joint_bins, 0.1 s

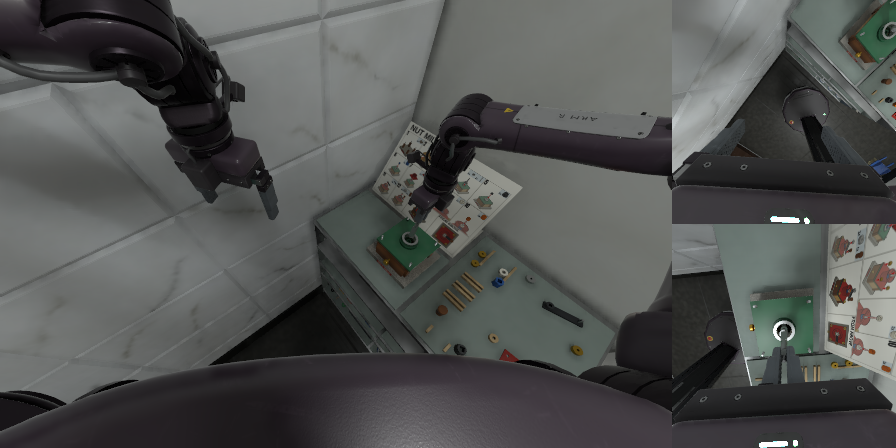R joints 106 46 -117 97 -73 9 104, 502 -253 234, 0 0 -100, 57 -82 0, 7. L joints 150 35 -124 121 -71 43 148, 394 148 440, 0 0 -100, -34 -94 0, 110. Torso joints 885. Base. Camera 129 -4 745, 57 -2 -82, -4 -100 0

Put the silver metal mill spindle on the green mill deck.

127 128 128 127 129 128 128 0 128 128 128 128 128 128 128 255 128 128 128 128
